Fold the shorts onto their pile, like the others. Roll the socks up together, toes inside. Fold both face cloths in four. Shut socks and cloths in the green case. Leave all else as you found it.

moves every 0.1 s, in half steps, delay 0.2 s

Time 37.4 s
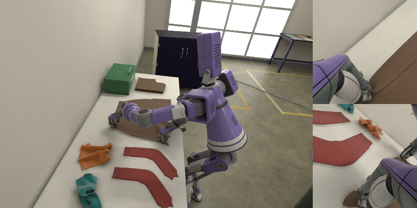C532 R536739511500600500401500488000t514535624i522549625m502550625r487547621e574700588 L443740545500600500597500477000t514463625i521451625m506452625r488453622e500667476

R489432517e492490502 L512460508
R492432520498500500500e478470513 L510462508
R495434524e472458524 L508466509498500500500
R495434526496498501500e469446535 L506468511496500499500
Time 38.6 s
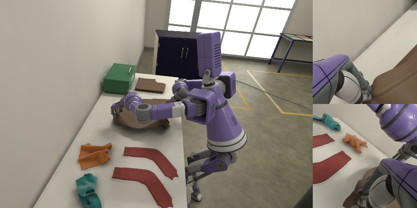C532 R533701527499600493401498485000t515535624i522549625m502550625r487547621e566675606 L447721552500600495597499477000t514463625i521451625m506452625r488453622e498660478

R501454555494496501500e532484553 L504482518
R502456557494496501500 L504482518498500500500
R502460557494498499500 L501482516496500501500
R502462559494498499500 L502482518496500501500
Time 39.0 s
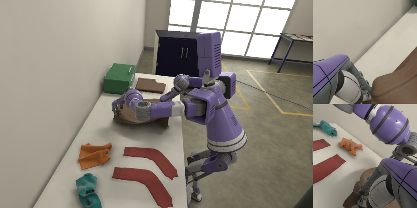C532 R533691538499599488402497482000t515535624i522549625m502550625r487547621e571670616 L448717556499600493597499477000t514463625i521451625m506452625r488453622e497658482

R503466554496498499500 L502486518
R502472549496498501500 L501488514498500498500
R501480535496498501500 L502492510
R501486526 L501496506498500500500
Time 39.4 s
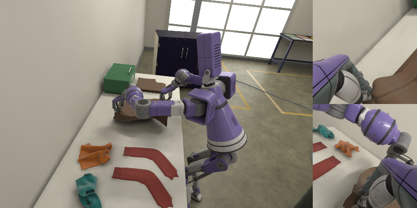C532 R533683549499599484402496481000t515535624i522549625m502550625r487547621e579668626 L448713559499600490597499477000t514463625i521451625m506452625r488453622e497657485

L500498502
R501498504
hold
R500500500
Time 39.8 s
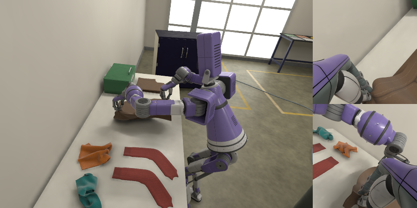C532 R533681554499598483402495480000t515535624i522549625m502550625r487547621e584668630 L449712560499599489597498477000t514463625i521451625m506452625r488453622e496656487

hold
hold
hold
hold
